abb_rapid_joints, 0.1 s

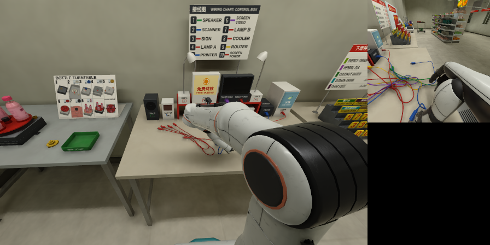R joints -11 4 116 -75 88 136, 557 -104 97, 45 -25 -86, -49 -87 0, 70, tips 21 4 177, 21 128 178, 9 62 106, -14 57 94, -30 55 85. Torso joints 341. Base. Head -3 37. Camera 28 152 622, 80 -4 -60, -5 -100 0
MoveAbsJ [-11.2,4.0,115.9,-74.6,88.2,135.6], vmax, fine, tool0;
g_MoveTo 69.5;
Set_thumb [21.4,4.3,176.7];
Set_index [21.3,127.9,178.5];
Set_middle [8.8,62.3,105.8];
Set_ring [-14.1,57.1,93.7];
Set_little [-30.3,55.3,84.7];
Set_torso [340.8];
Set_base [0.0,0.0,0.0];
Set_head [-2.9,36.9];

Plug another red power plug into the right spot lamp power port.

MoveAbsJ [-7.3,4.2,115.8,-74.7,83.6,134.2], vmax, fine, tool0;
g_MoveTo 54.5;
Set_thumb [21.5,16.1,176.7];
Set_index [21.3,118.2,178.5];
Set_middle [8.8,62.3,105.9];
Set_ring [-14.2,57.1,93.9];
Set_little [-30.0,55.3,84.7];
Set_base [0.2,0.0,0.0];
